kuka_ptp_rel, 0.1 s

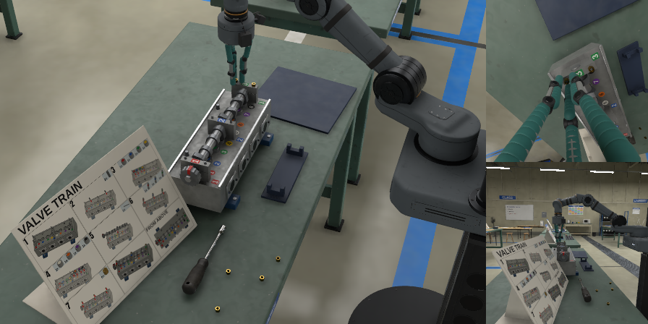R joints 25 -14 49 55 -27 90 -142, 668 -156 173, 0 0 -100, -97 -25 0, 17. Torso joints 756. Base. Camera 58 1404 1320, 27 -70 -66, -93 -36 1

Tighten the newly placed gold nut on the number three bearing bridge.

PTP_REL {A1 0.16, A2 -0.27, A3 -0.06, A4 0.14, A5 0.02, A6 -0.15, A7 -2.81}
GRIP(0.0)
